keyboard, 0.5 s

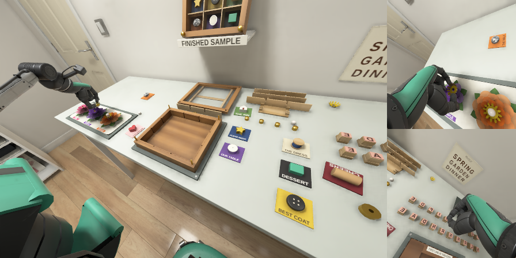R 467 194 140, 0 100 -1, 51 0 86, 0, tips 12 42 121, 17 49 124, 6 43 68, -10 41 61, -21 40 55. L -504 272 517, 2 100 0, 24 -1 -97, 14, tips 17 -25 107, 18 -65 108, 6 -44 68, -10 -41 61, -22 -40 55. Base. Head 31 30. Camera 1162, -10 69 72, 99 15 0

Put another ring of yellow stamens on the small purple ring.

R> thumb -3 -19 8 index -3 19 10 middle 0 1 -2 ring 0 1 -2 little 0 1 -3 L> a33 f1 s1 q2 x2
